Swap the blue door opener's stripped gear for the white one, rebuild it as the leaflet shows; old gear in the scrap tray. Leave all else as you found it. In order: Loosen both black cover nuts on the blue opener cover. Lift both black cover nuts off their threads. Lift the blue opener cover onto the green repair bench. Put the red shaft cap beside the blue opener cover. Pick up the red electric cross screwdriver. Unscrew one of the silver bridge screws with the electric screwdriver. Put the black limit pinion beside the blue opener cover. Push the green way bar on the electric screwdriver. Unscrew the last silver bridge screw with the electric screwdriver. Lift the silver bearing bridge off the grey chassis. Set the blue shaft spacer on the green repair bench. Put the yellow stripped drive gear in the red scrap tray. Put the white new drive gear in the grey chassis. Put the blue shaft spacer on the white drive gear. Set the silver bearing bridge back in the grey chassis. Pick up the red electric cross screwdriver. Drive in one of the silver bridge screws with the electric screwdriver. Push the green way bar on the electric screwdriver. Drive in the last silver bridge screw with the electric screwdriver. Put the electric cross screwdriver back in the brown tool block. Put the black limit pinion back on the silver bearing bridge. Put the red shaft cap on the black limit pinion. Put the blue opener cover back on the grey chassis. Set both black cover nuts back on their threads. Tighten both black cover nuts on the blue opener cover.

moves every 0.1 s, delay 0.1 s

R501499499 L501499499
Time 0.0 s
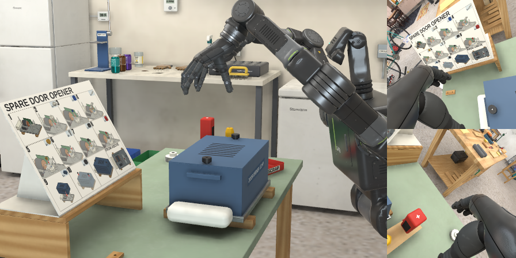C513 R517579754500600500400500492096t515488623i521606624m504606625r487607622l472604602e608544797 L509560628500600500600500508096t515512623i521394624m504394625r487393622l472396602e579553580

R502496500 L502496499
R503489500500500501500e503490499 L503489499e500495501
R504480500e505479498 L504480500500500501500e500488502
R504471499e505470496 L505472500e502480504
R503469499e503469495 L504469500e502477507
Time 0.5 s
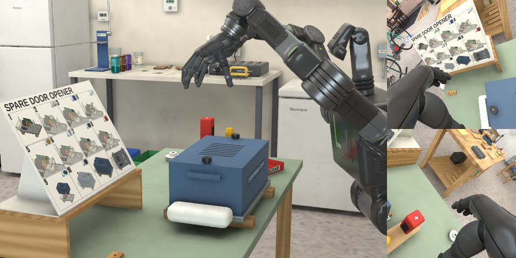C513 R518572755499600500400499492096t515488623i521606624m504606625r487607622l472604602e610538797 L510554628499600500600501508096t515512623i521394624m504394625r487393622l472396602e580549581

R501470499e502470495 L501470499e502476507
R500473499e502470495 L499473499e502476506
R500476499e502472497 L499477499e503477504
R500476499e502473497 L500477500e503477503
R500477500e501473497 L501477499e503478503
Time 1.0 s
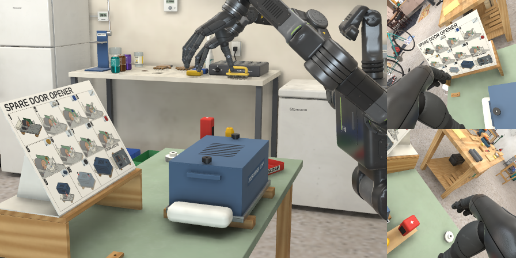C513 R518560754500600500400499492096t515488623i521606624m504606625r487607622l472604602e610526795 L510542628500600500600500508096t515512623i521394624m504394625r487393622l472396602e581539584

R500477499e501473497 L501476499e503478503
R500477499e501474497 L500478499e502478503
R500480499e500475498 L499481499e501480502
R500486500e500478499 L499487499e501484500
R500494499500500499500 L499494499500500500500
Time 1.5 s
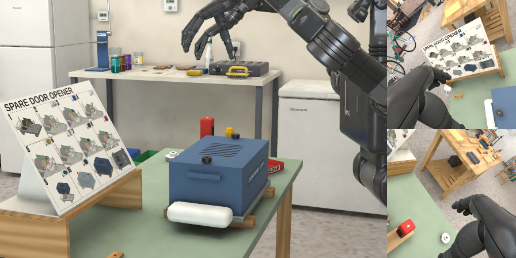C513 R518550754499600500400499492096t515488623i521606624m504606625r487607622l472604602e611511794 L509531628499600500600501508096t515512623i521394624m504394625r487393622l472396602e582527585

R500499499
hold
hold
hold
hold
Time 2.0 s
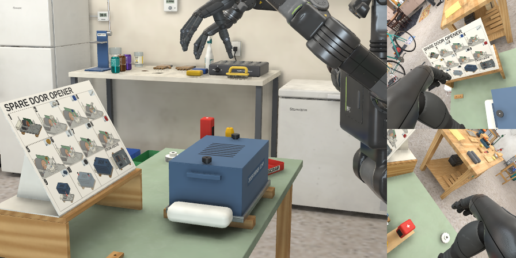C513 R517550754500600500400500492096t515488623i521606624m504606625r487607622l472604602e610510793 L509531628500600500600500508096t515512623i521394624m504394625r487393622l472396602e582527585

B502502495
B506509482
B512517464
B518524447
B523529437
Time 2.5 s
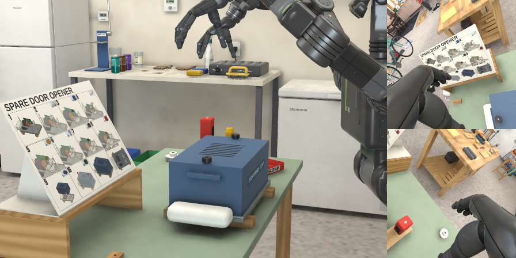C513 R521550759500600499400500499096t515488623i521606624m504606625r487607622l472604602e614510791 L503531633499600500600501501096t515512623i521394624m504394625r487393622l472396602e575527585

B525531433
B525531433
B521527440
B517522452
L504498502500500500500 B511514469
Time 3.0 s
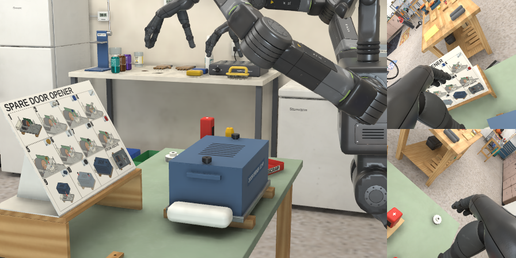C513 R528550768501600500402501521096t515488623i521606624m504606625r487607622l472604602e628510780 L483532649500600500598500479096t515512623i521394624m504394625r487393622l472396602e543527587

L505497501 B504506487
hold
hold
hold
hold
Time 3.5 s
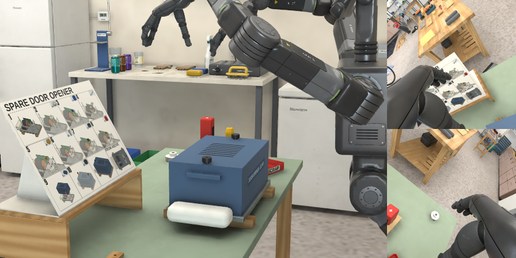C513 R531549770500600500403500525096t515488623i521606624m504606625r487607622l472604602e631510776 L482531653500600500597500475096t515512623i521394624m504394625r487393622l472396602e536526589

hold
hold
hold
hold
hold
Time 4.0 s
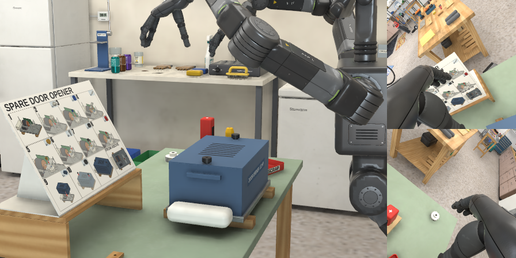C513 R530550770500600500403500525096t515488623i521606624m504606625r487607622l472604602e631510776 L481531653500600500597500475096t515512623i521394624m504394625r487393622l472396602e536527589

hold
Li501500500r500511501l500502501
Li502500500m501500500r500542494l502524507
Li502500500m502500500r502563467l506554496
Lr503551448l507561468
Ll505539455
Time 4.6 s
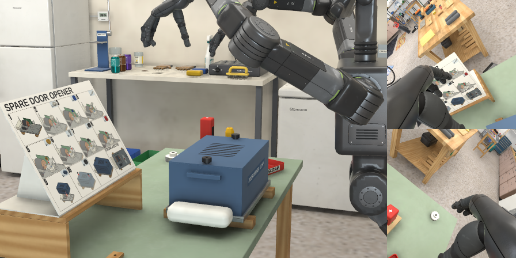C513 R530550770500600500403500525096t515488623i521606624m504606625r487607622l472604602e631510776 L481531653500600500597500475096t515512623i523395624m505394625r488437614l474423609e536527589

Ll501511465
Ll500499484
Lr500500495l500499494
Ll501500497
Ri501500500r500489501l500498501
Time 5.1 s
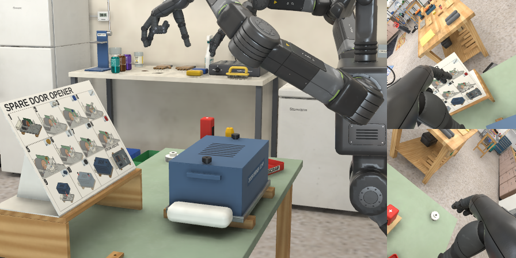C513 R530550770500600500403500525096t515488623i521606624m504606625r487607622l472604602e631510776 L481531653500600500597500475096t515512623i523394624m506394625r490460568l478461561e536527589

Ri502500500m501500500r500458494l502476507
Ri502500500m502500500r502437467l506446496
Rm502500500r503449447l507439468
Rr502476456l505461455
Rl501489465
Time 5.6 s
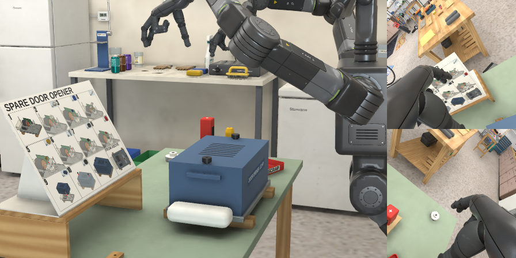C513 R530550770500600500403500525096t515488623i523606624m506606625r489543591l477550598e631510776 L481531653500600500597500475096t515512623i523394624m506394625r490460566l479461560e536527589

Rr500500496l500501484
Rr500500498l500501494
Rr500501496l501500497
L501500501501500500500
Rr500500498 L502501504503501499500
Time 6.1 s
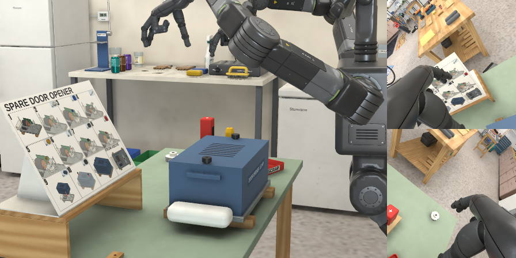C513 R530550770500600500403500525096t515488623i523606624m506606625r490540567l479539560e631510776 L481531653500600500597500475096t515512623i523394624m506394625r490460566l479461560e536527589

Rr500500499 L503503507505502498500
L505504510508502496500e500502496
L506504513510502495500e500502496
L507504517512502494500e500503496
L509505520514503493500e498506496
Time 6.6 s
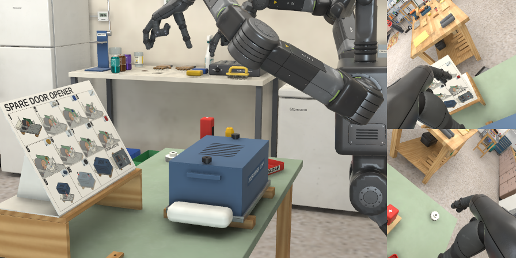C513 R530550770500600500403500525096t515488623i523606624m506606625r490540566l479539560e631510776 L483533659505599511596498472096t515512623i523394624m506394625r490460566l479461560e535528588

L511504523517503491500e498506495
L513502525520503489500e498507494
L516501526522502486500e498508493
L518498526523502484500e498509493
L519494527525501481500e498509493
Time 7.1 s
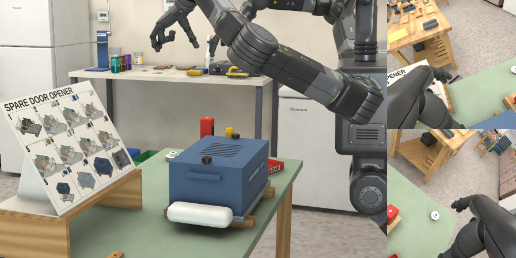C513 R530550770500600500403500525096t515488623i523606624m506606625r490540566l479539560e631510776 L489535672523589540594491466096t515512623i523394624m506394625r490460566l479461560e534531585

L519490527527500479500e498510492
L519486525528498476500e498510491
L517481522529497472500e499511490
L515475518531496468500e498512490
L510471514531495465500e498512491
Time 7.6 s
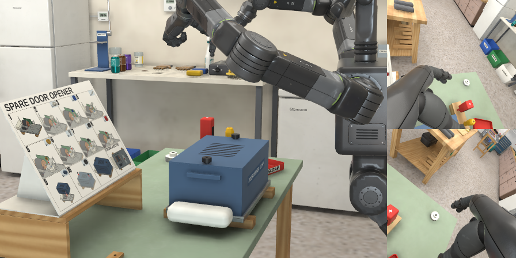C513 R530550770500600500403500525096t515488623i523606624m506606625r490540566l479539560e631510776 L498527687549547573587472460096t515512623i523394624m506394625r490460566l479461560e534536581

L503468508531494462500e499514489
L495467502531493458500e499513490
L485467495532492455500e500514488
L476470489531491452500e500515488
L466476483530490449500e500514489
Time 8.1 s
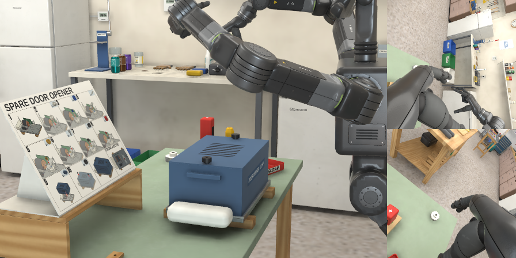C513 R530550770500600500403500525096t515488623i523606624m506606625r490540566l479539560e631510776 L496509689545469584563445446096t515512623i523394624m506394625r490460566l479461560e533542576

L459481477529490446500e502514487
L456486470529491445500e503511487
L459485465529493444500e506506485
L467481461530496444500e509498484
L479474460531499444500
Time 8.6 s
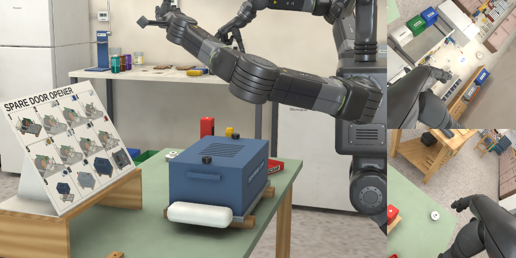C513 R530550770500600500403500525096t515488623i523606624m506606625r490540566l479539560e631510776 L474499675478420556517440422096t515512623i523394624m506394625r490460566l479461560e536546570

L489471460532503445500
L497472463532505448500
L500479469530504452500
L500490478524502455500e510488492
L499503488516499460500e506489498
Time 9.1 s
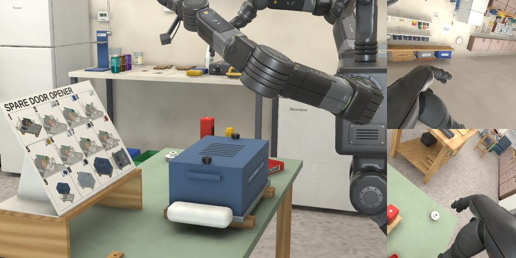C513 R530549770500600500403500525096t515488623i523606624m506606625r490540566l479539560e631510776 L467488657417448522480492402096t515512623i523394624m506394625r490460566l479461560e542539563

L498515498506496463500e503487504
L499527509495494468500e499486511
L501539517482495474500e495486518
L501552522470498480500e491489523
L502563521462502483500e489493525
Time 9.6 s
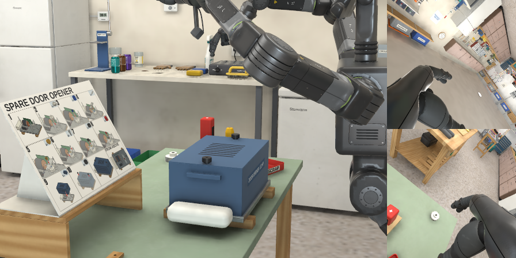C513 R530550770500600500403500525096t515488623i523606624m506606625r490540566l479539560e631510776 L465503659401499513487497401096t515512623i523394624m506394625r490460566l479461560e541533569

L503574516458507483500e489495525
L506585505458510481500e490499521
L511590493460512477500e492501516
L519588483463513473500e493503512
L527580476467514471500e494503510
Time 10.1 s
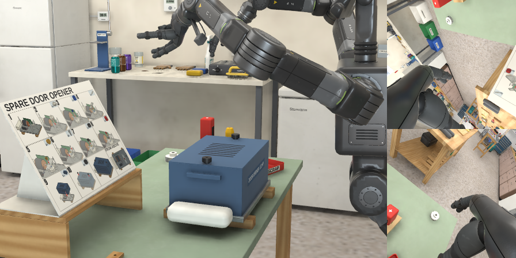C513 R530550770500600500403500525096t515488623i523606624m506606625r490540566l479539560e631510776 L468538663408535514468447422096t515512623i523394624m506394625r490460566l479461560e537533576

L532569473471515471500e495504508
L536560472475516471500e495505507
L537548473479517471500e496503507
L537538473482517472500e496504506
L535528474485516474500e496504506
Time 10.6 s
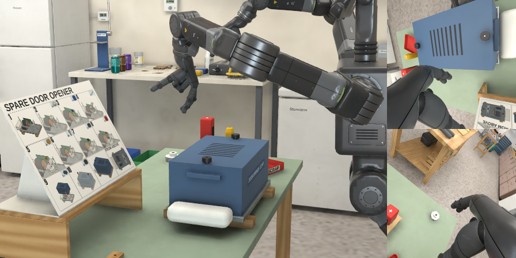C513 R530550770500600500403500525096t515488623i523606624m506606625r490540566l479539560e631510776 L484573651439579508425445464096t515512623i523394624m506394625r490460566l479461560e535535580

L533521477488515475500e497504505
L529515479491514477500e497502506
L525511482493512479500e497503505
L522507484495511482500e497504504
L519504486496509484500e498503503
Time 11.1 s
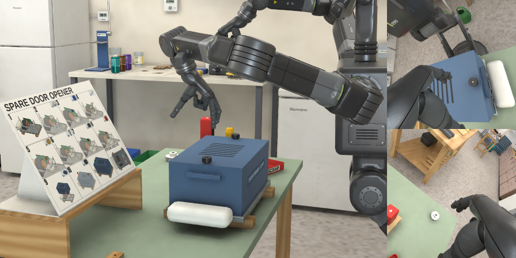C513 R530549770500600500403500525096t515488623i523606624m506606625r490540566l479539560e631510776 L502585640479598502402480496096t515512623i523394624m506394625r490460566l479461560e533536582

L516502488497508487500e498502503
L512500491498506490500e498501503
R501499499 L509500493499505492500e499501502
L506500495499503494500
hold
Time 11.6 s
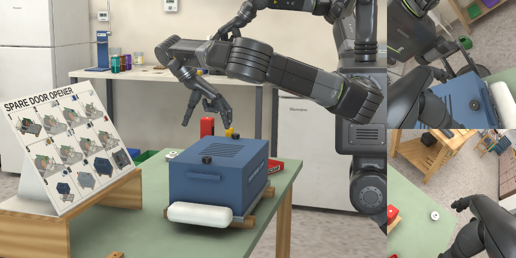C513 R530550770500600500403500525096t515488623i523606624m506606625r490540566l479539560e631510776 L509586636499600500400499508096t515512623i523394624m506394625r490460566l479461560e533537583

L502499499
hold
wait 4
L501498498
hold
hold
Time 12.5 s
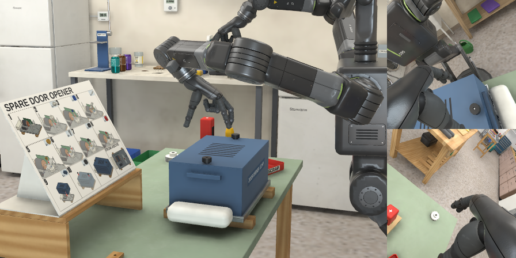C513 R530550770500600500403500525096t515488623i523606624m506606625r490540566l479539560e631510776 L509586635500600500400500509096t515512623i523394624m506394625r490460566l479461560e533537583

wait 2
R502498500500501500500
R503498503499502501500
R506497506497505501500
R509496510495507502500
R512495514493510503500
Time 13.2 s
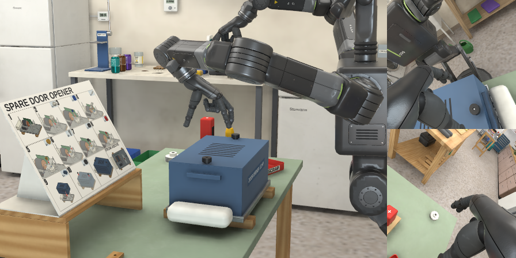C513 R531549772499600497404500529096t515488623i523606624m506606625r490540566l479539560e633511777 L509586635500600500400500509096t515512623i523394624m506394625r490460566l479461560e533537583

R514495517492512504500
R517496520490514504500
R519496522488516504500
R521498524485518504500e523514508
R522499524483519505500e525516508
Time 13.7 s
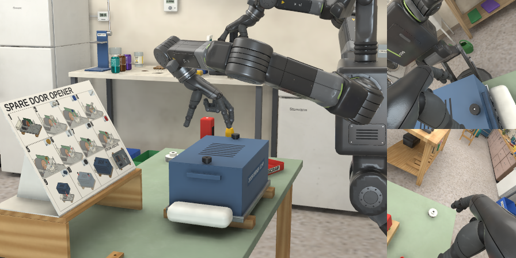C513 R538548781491598481413501550096t515488623i523606624m506606625r490540566l479539560e643517781 L509586635500600500400500509096t515512623i523394624m506394625r490460566l479461560e533537583

R522502524481520505500
R522504523479521506500
R521508522477521505500
R519511519475521505500
R516515517473521504500
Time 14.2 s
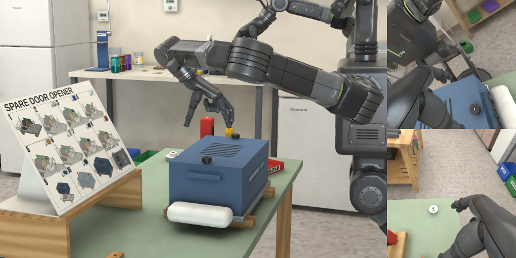C513 R547549790473587458432514572096t515488623i523606624m506606625r490540566l479539560e652527786 L509586635500600500400500509096t515512623i523394624m506394625r490460566l479461560e533537583

R512518512471520504500
R507520507469519503500e507541513
R501522500468517501500e501543513
R494523494467516499500e495543512
R487524487465514498500e487543512
